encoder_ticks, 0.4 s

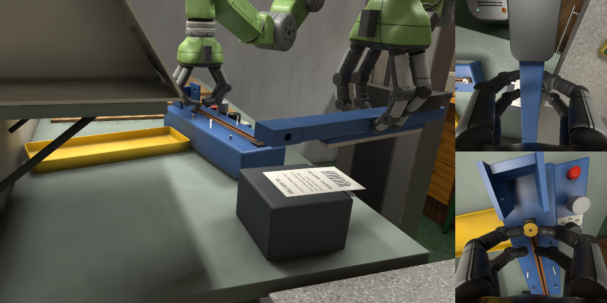R joints -21 15 28 73 118 153 -32, 526 -18 77, 0 3 -100, -98 18 0, 19, tips 19 -17 130, 18 18 130, -18 12 129, -18 -13 129. L joints 26 -7 83 38 117 151 0, 483 396 159, 0 0 -100, 1 100 0, 29, tips 18 22 146, 18 -23 146, -18 -23 146, -18 22 146. Torso joints 818. Base. Camera 926 731 292, -50 -79 -35, -85 52 5
1809,2215,2362,2881,3388,3784,1685,19,19,-17,130,18,18,130,-18,12,129,-18,-13,129,2347,1972,2987,2485,3382,3769,2054,29,18,22,146,18,-23,146,-18,-23,146,-18,22,146,818,0,0,2048

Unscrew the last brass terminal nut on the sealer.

1809,2210,2367,2882,3391,3783,1681,1,19,-12,129,18,12,128,-18,8,128,-18,-9,127,2348,1969,2991,2484,3381,3771,2051,14,18,-11,129,19,22,119,-17,23,118,-17,-24,117,818,0,0,2048
